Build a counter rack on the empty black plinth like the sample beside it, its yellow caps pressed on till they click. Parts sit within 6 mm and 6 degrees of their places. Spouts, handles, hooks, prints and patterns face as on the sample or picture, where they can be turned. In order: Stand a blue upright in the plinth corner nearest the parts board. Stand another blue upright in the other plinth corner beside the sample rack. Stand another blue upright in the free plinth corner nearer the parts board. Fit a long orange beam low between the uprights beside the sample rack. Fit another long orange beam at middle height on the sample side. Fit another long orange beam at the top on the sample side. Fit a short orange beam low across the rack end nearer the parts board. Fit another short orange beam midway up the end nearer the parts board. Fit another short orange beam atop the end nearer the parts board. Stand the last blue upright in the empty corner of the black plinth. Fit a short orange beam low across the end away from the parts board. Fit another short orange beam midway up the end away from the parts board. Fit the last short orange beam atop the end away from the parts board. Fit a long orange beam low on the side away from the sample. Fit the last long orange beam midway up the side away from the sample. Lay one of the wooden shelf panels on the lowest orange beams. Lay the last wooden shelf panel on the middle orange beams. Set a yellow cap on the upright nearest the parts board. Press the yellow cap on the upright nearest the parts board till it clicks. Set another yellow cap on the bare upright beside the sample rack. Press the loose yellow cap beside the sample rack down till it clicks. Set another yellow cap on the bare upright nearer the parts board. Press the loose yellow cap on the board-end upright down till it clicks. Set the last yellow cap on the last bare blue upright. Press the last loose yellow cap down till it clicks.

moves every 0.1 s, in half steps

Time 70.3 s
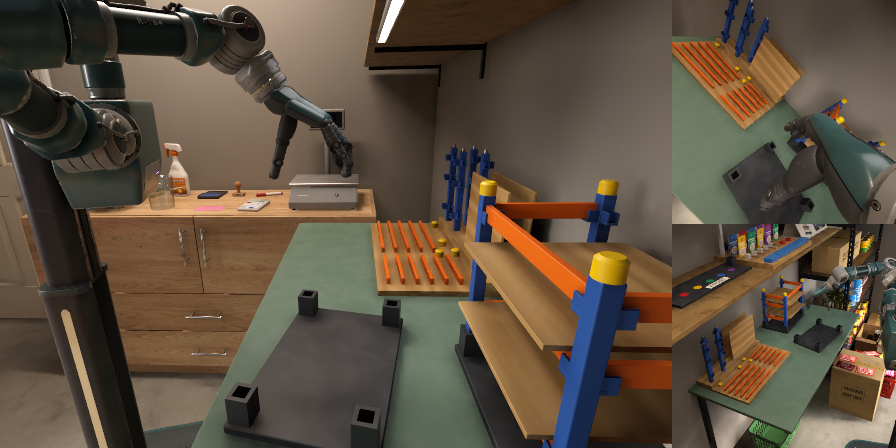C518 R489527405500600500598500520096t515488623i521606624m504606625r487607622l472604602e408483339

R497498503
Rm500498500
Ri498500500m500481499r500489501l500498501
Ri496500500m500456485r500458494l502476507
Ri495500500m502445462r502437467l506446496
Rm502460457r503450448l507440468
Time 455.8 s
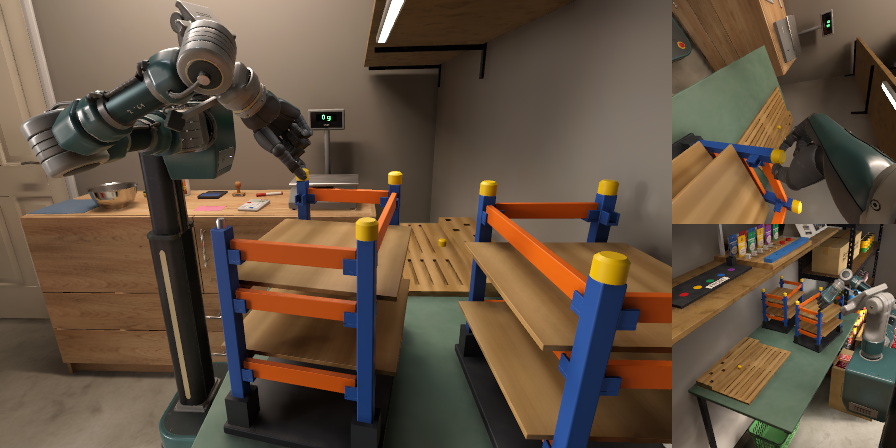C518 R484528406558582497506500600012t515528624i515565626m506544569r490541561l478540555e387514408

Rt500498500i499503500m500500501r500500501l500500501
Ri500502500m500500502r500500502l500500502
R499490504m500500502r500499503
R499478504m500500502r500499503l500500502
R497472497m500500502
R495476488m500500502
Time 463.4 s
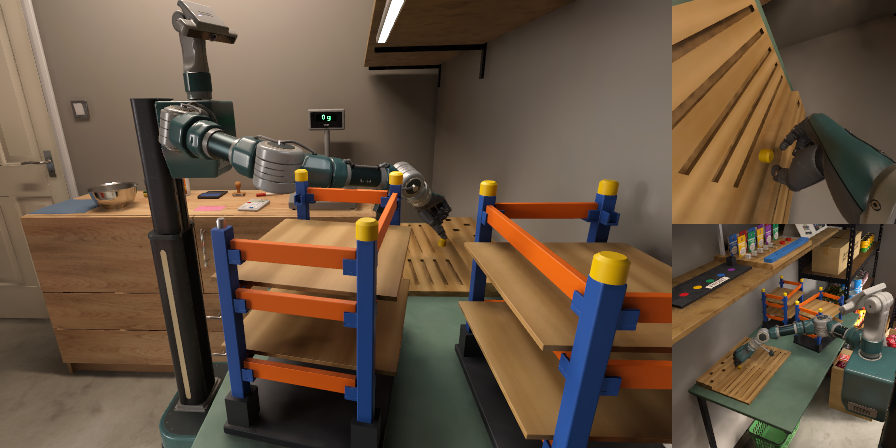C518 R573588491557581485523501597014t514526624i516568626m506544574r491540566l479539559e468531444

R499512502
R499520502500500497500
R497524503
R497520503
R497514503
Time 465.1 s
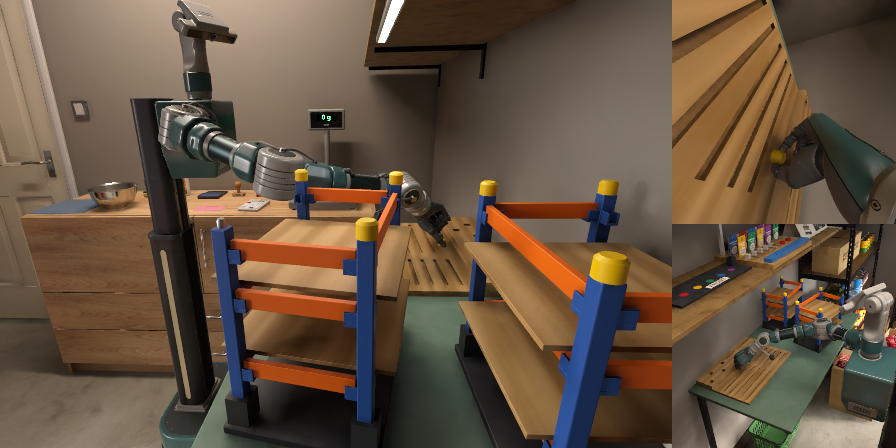C518 R573594491557581486523501597009t515529625i516562625m506544570r491540562l479539556e468535445

Ri500495499r499501498
hold
R497492503
R497482503
R491468495
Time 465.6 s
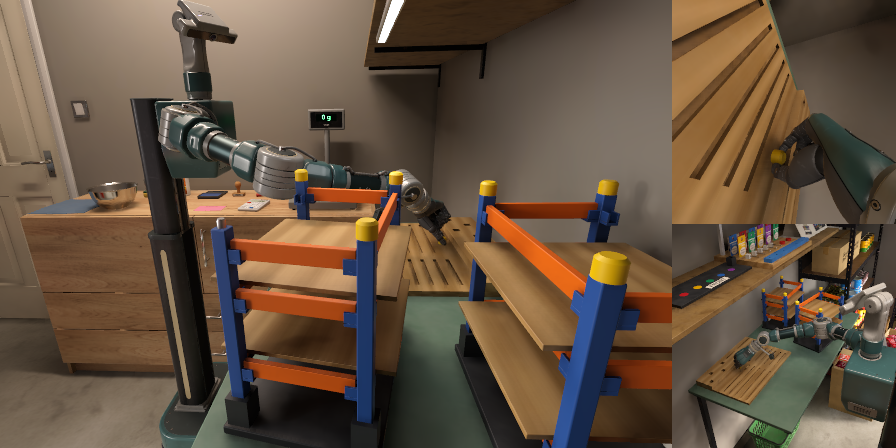C518 R573592491558580485523501597009t515529625i515562626m506544569r490541561l478540555e468534445

R483456483500502500500
R472448465500506500500
R461446450500508500500e468462448
R452446440499508502500
R447446436499508502500
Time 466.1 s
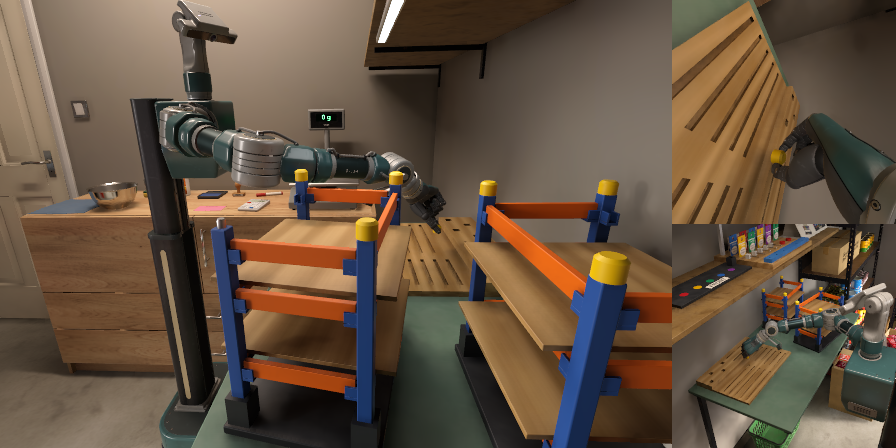C518 R564579479557580482529501596009t515529625i515562626m506544569r490541561l478540555e460526433

R446446432500508500500
R445444429500510500500
R442444426500510500500
R441444425500510500500
R441444422500510500500e426476457
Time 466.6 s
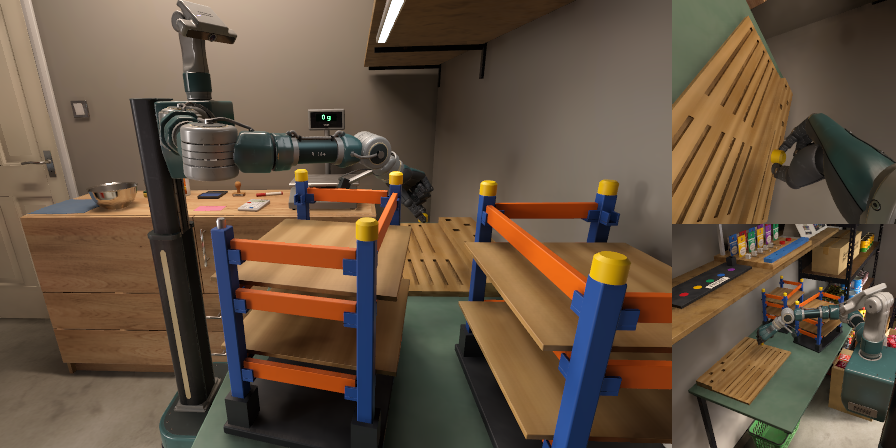C518 R550565459555580477537501593009t515529625i515562626m506544569r490541561l478540555e442520419

R441444422500512503500e431474464
R441444425500512503500e425478467
R441444425499512502500
R441442425500512500500
R439442423500514500500
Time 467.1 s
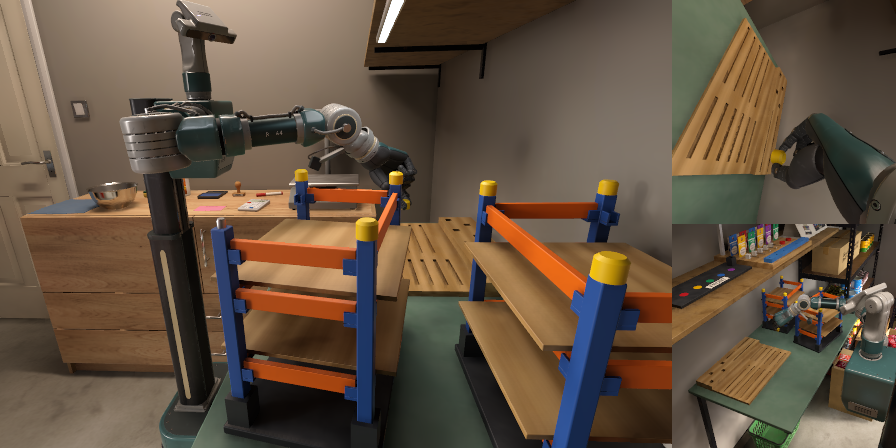C518 R534550438552581472547500588009t515529625i515562626m506544569r490541561l478540555e423514410

R439442423500514500500
R441442425500516500500
R441442425499516502500
R441442425499518502500
R441444425500518500500
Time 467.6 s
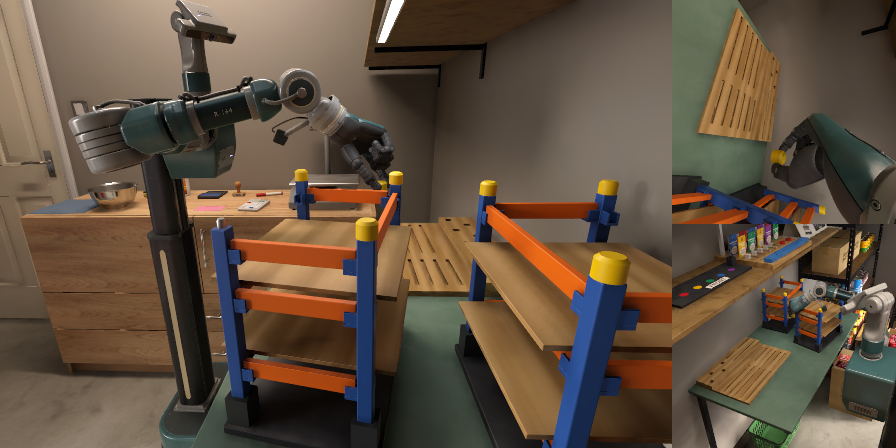C518 R518536418547581465559500581009t515529625i515562626m506544569r490541561l478540555e406513407

R439446423500518500500
R438452419500518500500
R437460417499518502500
R436472415499518502500
R436484412499518502500
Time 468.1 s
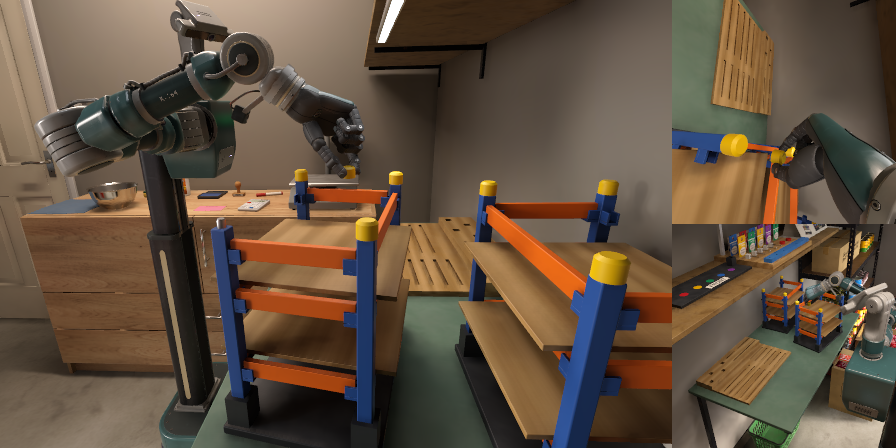C518 R502526396541581458571500570009t515529625i515562626m506544569r490541561l478540555e393513407

R436492410500518500500e458508503
R436492410500518500500e463510503
R437492411500516500500e470508503
R437490411499516502500e476504506
R438492409499516502500e482504506
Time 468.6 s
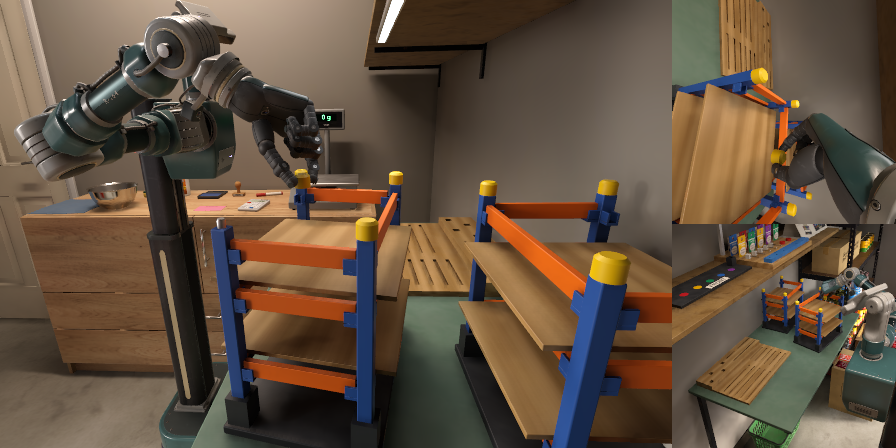C518 R485524372534581453581500559009t515529625i515562626m506544569r490541561l478540555e384515409

R438492409500516500500e489504504
R440492413500516500500e493504502
R443492419499516502500e500502500
R449496427499514502500
R457500436499512502500
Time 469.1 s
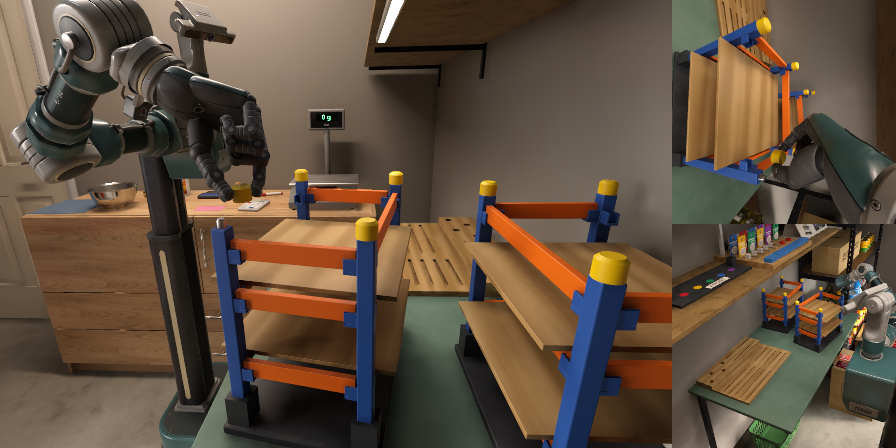C518 R471523350527582449588500548009t515529625i515562626m506544569r490541561l478540555e382516409

R467502453500508500500
R478506473498506499500
R489506488
R496504499499502502500
hold
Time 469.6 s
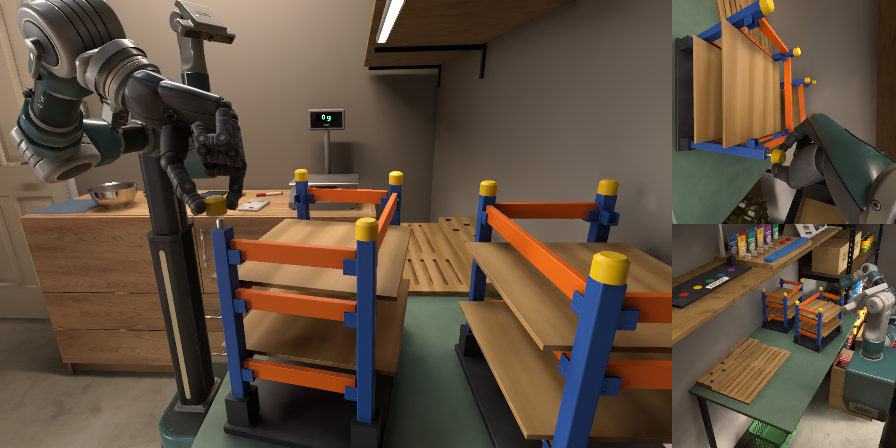C518 R467525344525582448589501545009t515529625i515562626m506544569r490541561l478540555e382516409

hold
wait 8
R502498504
R503500505497500500500
hold
R499502504
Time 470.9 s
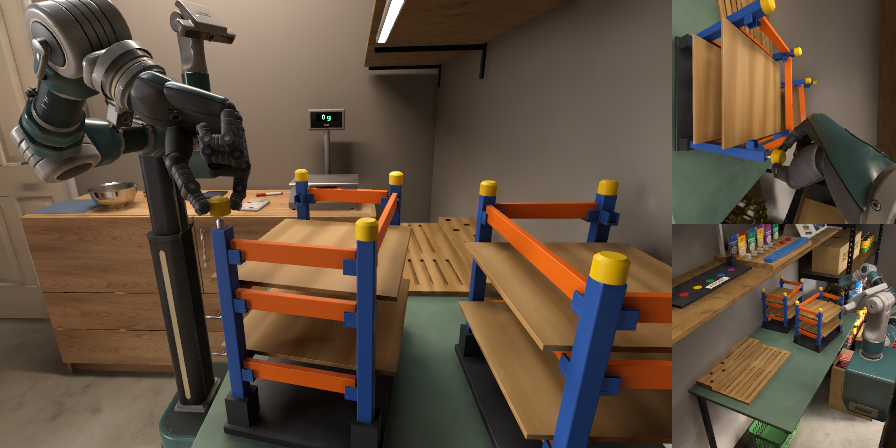C518 R467525344525581447589501545009t515529625i515562626m506544569r490541561l478540555e382515409

R499504504
R499506504
R499506504
R499508504
R499508504
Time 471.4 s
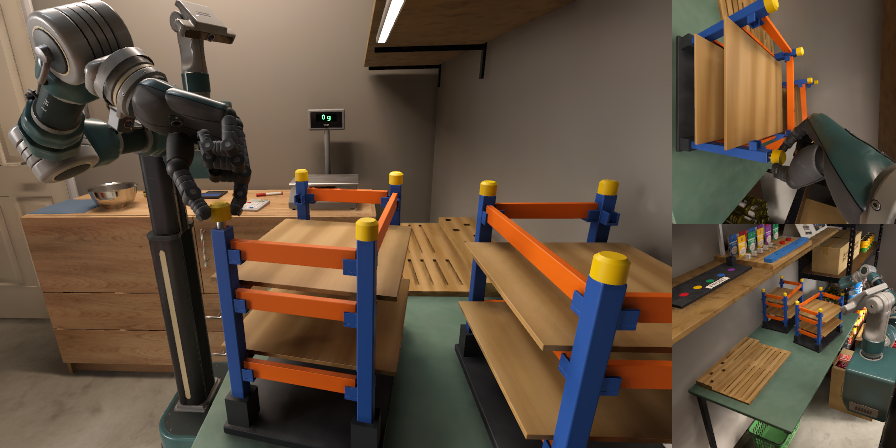C518 R467527344525581447589501545008t515529625i515562626m506544569r490541561l478540555e381516409

R499508502
R499504502
hold
hold
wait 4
Rt500503499i501498499
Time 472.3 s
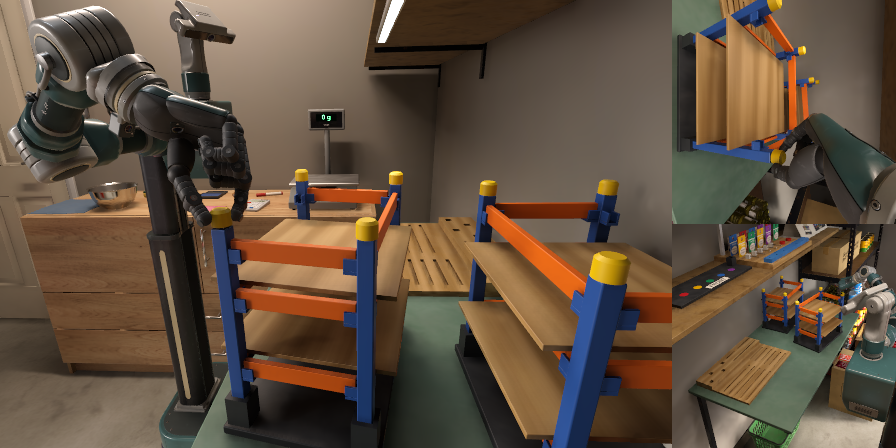C518 R467528344525581447589501545009t515529625i515562626m506544569r490541561l478540555e381516409

Rt500499500i500499500
Ri500501500
Rt500498500i499502500
Rt500498500i499503500
Rt500497500
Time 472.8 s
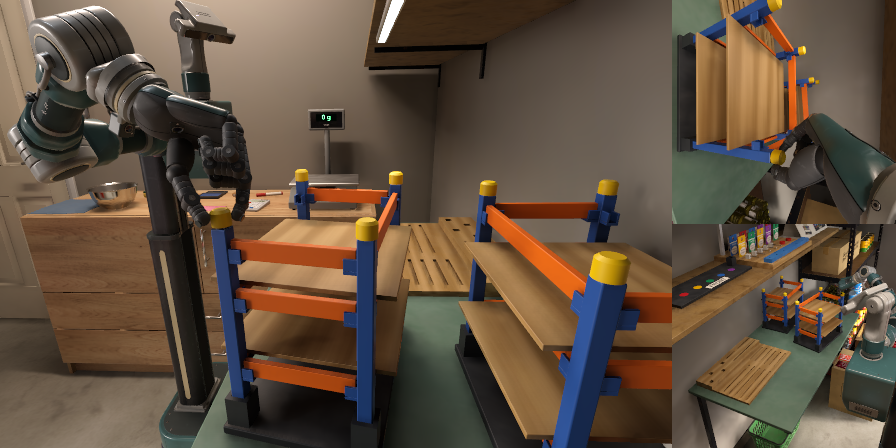C518 R467528344525581447589501545012t515527625i515564626m506544569r490541561l478540555e381516409

Rt500499500i500504500m500500502r500500502l500500501
Rl500499502
Ri500502500m500500502r500499503l501499503
Rm500500502r500500502l501499503
R499490504m500500502r500500502
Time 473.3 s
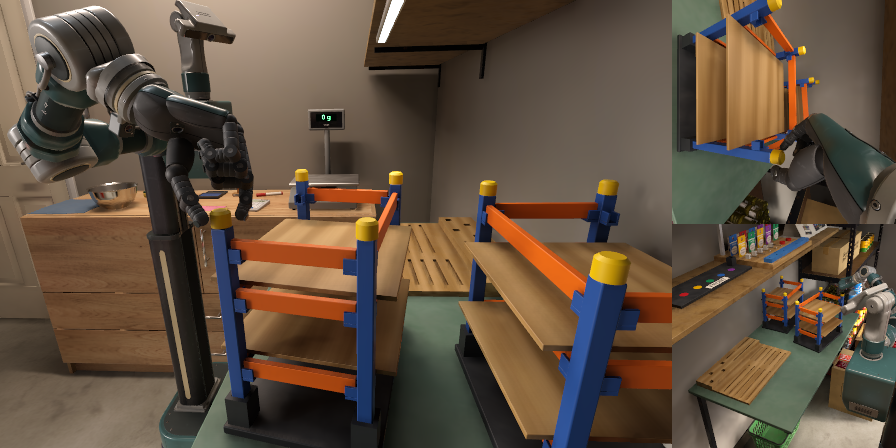C518 R467528344525581447589502545015t515526625i515567626m506544572r490540564l479539559e381516409

R499476504m500500502r500500502
R493472502m500500502
R484476500
R476486497
R471496494
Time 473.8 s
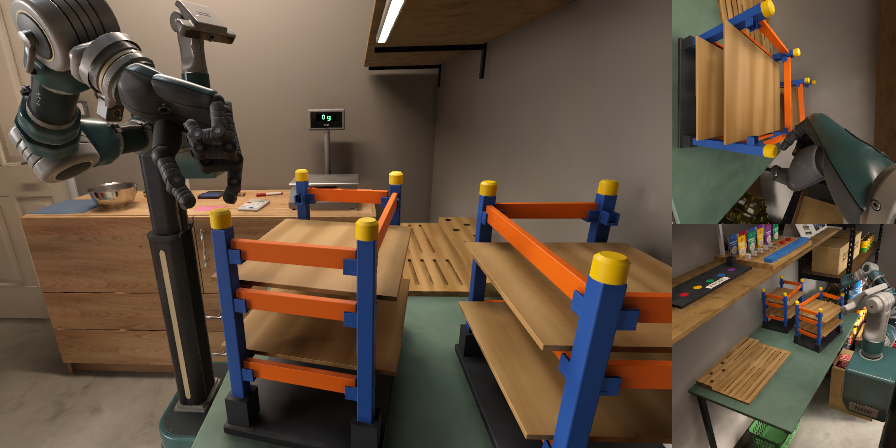C518 R464523344525581447589501545015t515526625i515568626m507544574r490540566l479539559e381515409

R477500496
R487500499
R496498505500498500500
hold
R500498503
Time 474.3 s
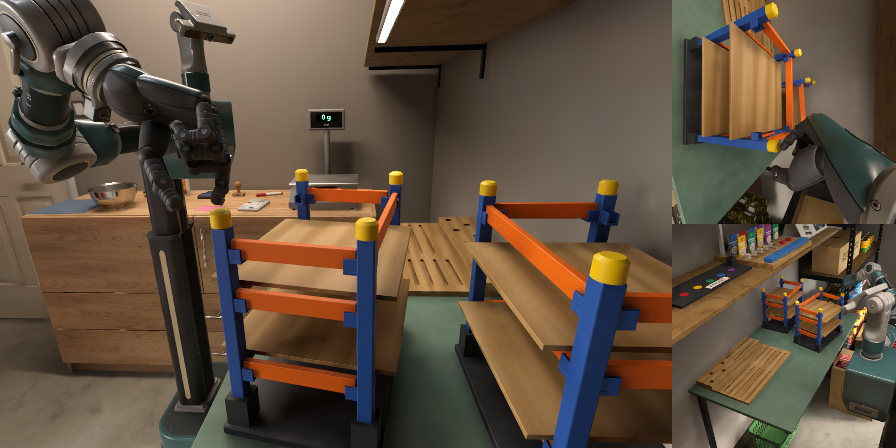C518 R462523343526581447589501545015t515526625i515568626m507544574r490540566l479539559e380516410

hold
R500502503
R499508504
R499512504
R497514503
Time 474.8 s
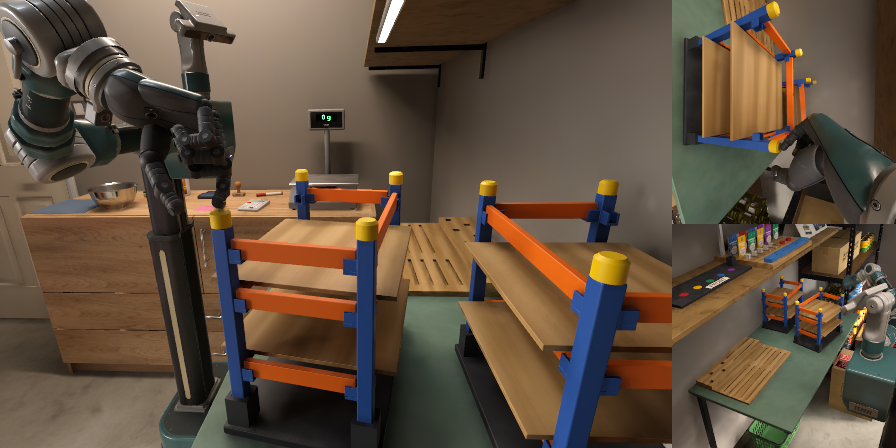C518 R462524343526581447589501545015t515526625i515567625m507544574r490540566l479539559e379516410

R499518502
R500524500
R501528498
R500532497
R498534496i501500500
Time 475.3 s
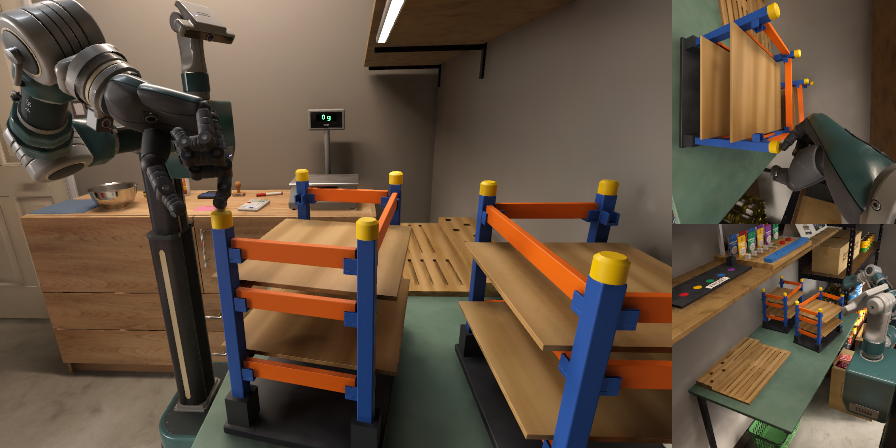C518 R462525344529580447589498545015t515526625i515567625m507544574r490540566l479539559e378516410

hold
R501534496
R501534496
Ri501499501
hold
R500528494
R500520494
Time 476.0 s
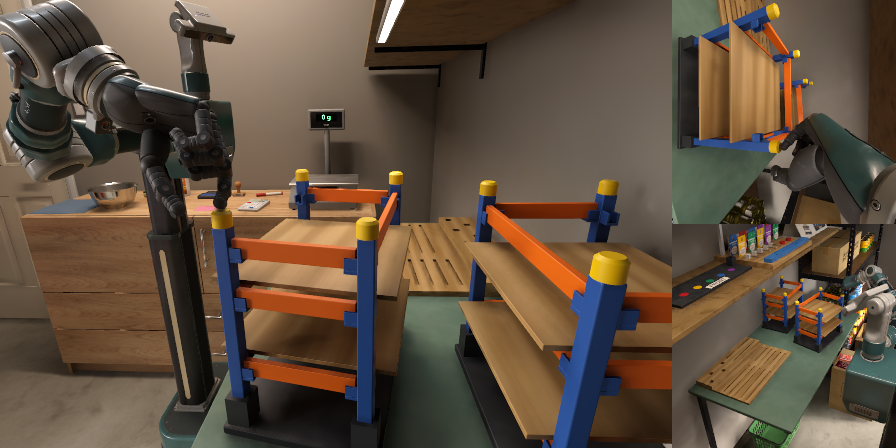C518 R462525344530579447589497545015t515526625i515568625m507544574r490540566l479539559e378516410

R500504497
R499486502
R495474515t500495500i502505501
R487470539t500489499i501511500
R477472563t500485500i499516500
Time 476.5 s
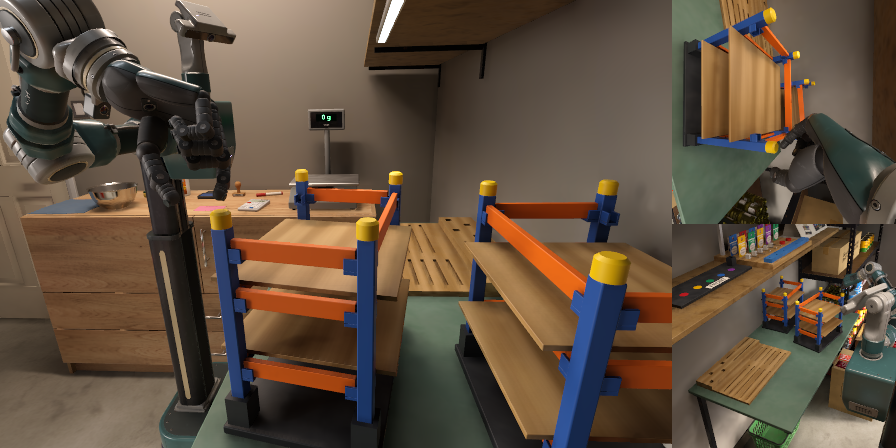C518 R461522344526581448589501545019t515523625i516570626m507544574r490540566l479539559e378516410

R470478574t500488500
R467482580
R466484582
R469486579
R474488570
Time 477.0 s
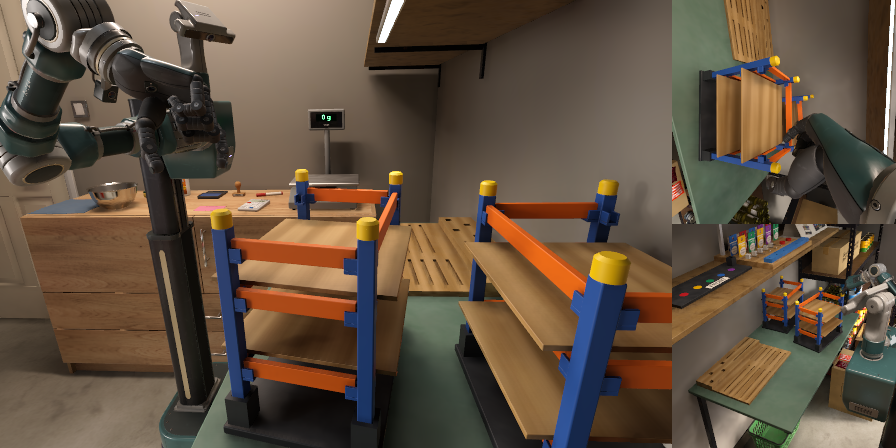C518 R453517365526581447589502545040t515509625i515584626m506544574r490540566l479539559e364518415

R481492552e475512513
R488494535e489510506
R494498519
hold
hold
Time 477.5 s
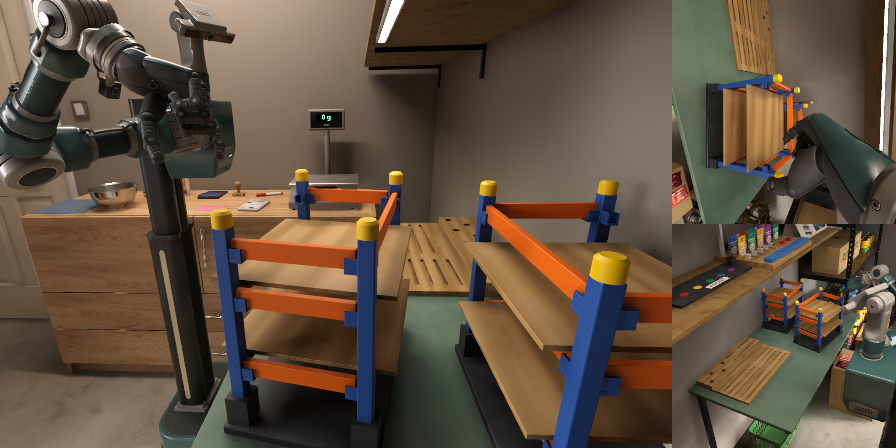C518 R450515373526581447589501545040t515509625i515584626m506544574r490540566l479539559e359520418

hold
R500498503
hold
hold
hold
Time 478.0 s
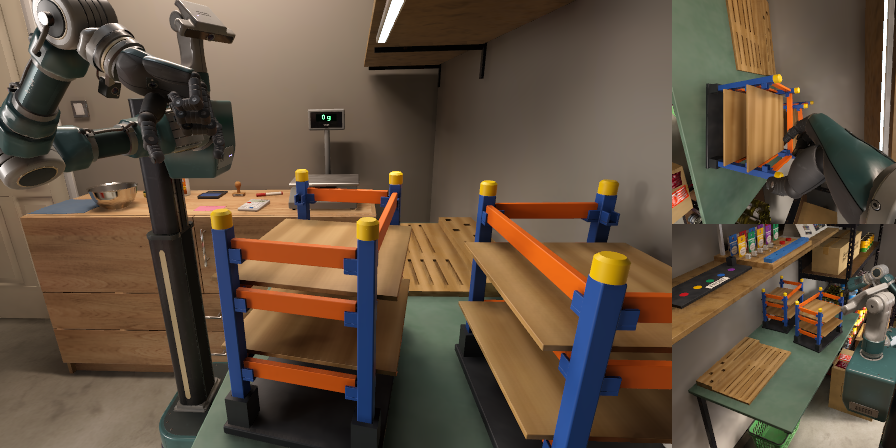C518 R450515373526581447589501545040t515509625i515584626m506544574r490540566l479539559e360520418

hold
hold
hold
hold
hold
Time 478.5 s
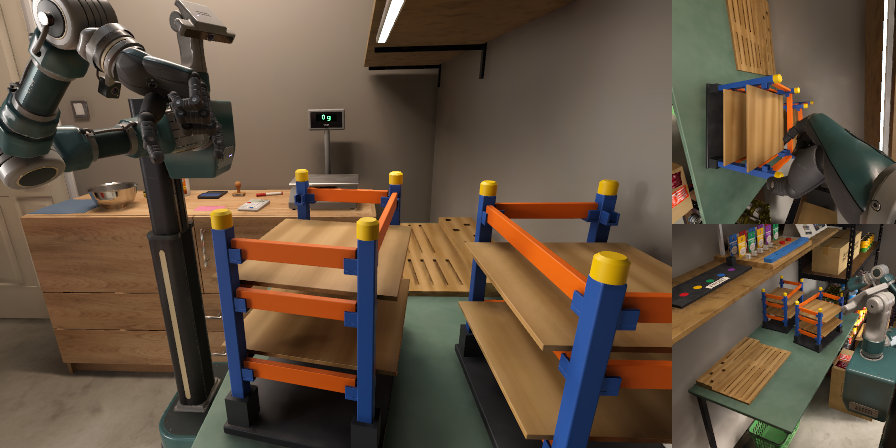C518 R450515373526581447589501545040t515509625i515584626m506544574r490540566l479539559e360520418

done
